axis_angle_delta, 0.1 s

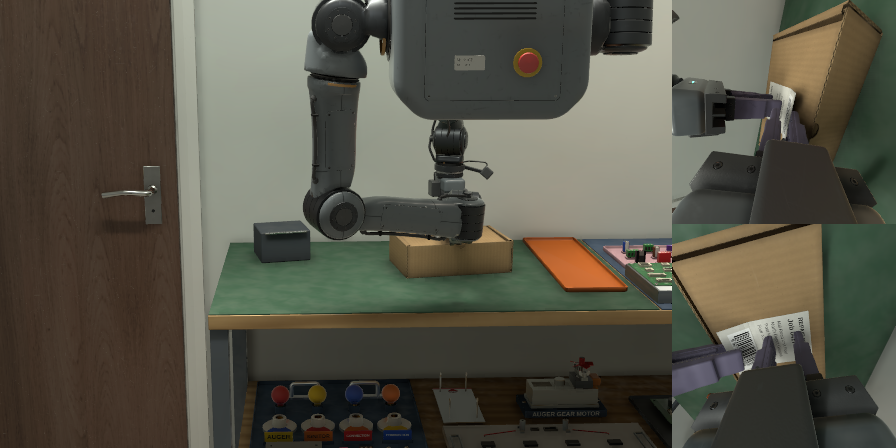R 500 -13 88, 0 0 -100, 99 16 0, 28. L 432 -21 96, 89 -6 -46, -46 -8 -88, 13. Base. Camera -1670 285 610, 97 -2 -23, -2 -100 0

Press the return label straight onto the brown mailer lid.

right position: -0.1 -0.1 -0.5; rotation: 0.75 -0.66 -0.05 0.2; gripper: 2.8
left position: -0.2 -0.1 -0.1; rotation: 0.81 -0.54 -0.24 0.3
base: 0.0 0.0 0.0
